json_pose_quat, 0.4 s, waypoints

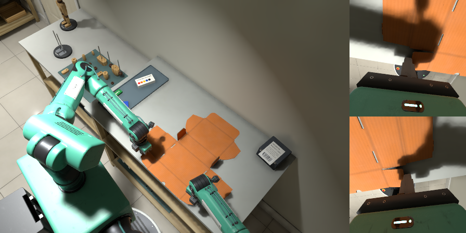R 435 -169 35, 0 -3 -100, 14 -99 2, 0. L 382 200 35, 0 1 -100, 13 -99 -1, 0. Base. Camera 88 -427 1380, 35 43 -83, 79 -62 0
{"right": {"position": [0.435, -0.169, 0.035], "rotation": [0.013, 0.998, 0.068, -0.002], "gripper": 0.000}, "left": {"position": [0.382, 0.200, 0.035], "rotation": [0.007, -0.998, -0.066, 0.001], "gripper": 0.000}, "base": [0.000, 0.000, 0.000]}

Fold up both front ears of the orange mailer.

{"right": {"position": [0.436, -0.184, 0.022], "rotation": [-0.033, 0.997, 0.070, -0.006]}, "left": {"position": [0.380, 0.216, 0.022], "rotation": [-0.039, -0.997, -0.065, -0.002]}}
